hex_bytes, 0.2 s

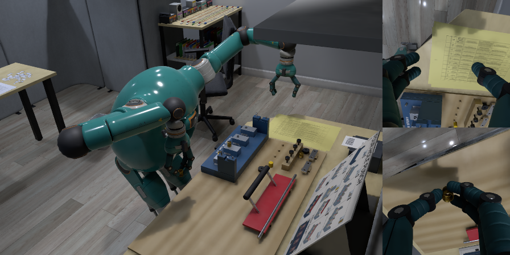R -89 707 893, -1 100 -1, 77 2 63, 6, tips 0 -13 145, 12 9 146, -12 12 146. L 383 708 1430, 0 100 -1, 88 0 -48, 75, tips 0 46 145, 12 -46 146, -12 -46 146. Base. Camera 852, -4 52 86, 100 7 0

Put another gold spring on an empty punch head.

87FA387F77F67FC7FFFFF800800800800800800800800800800800800800800800679800800800800800800800800800800800800
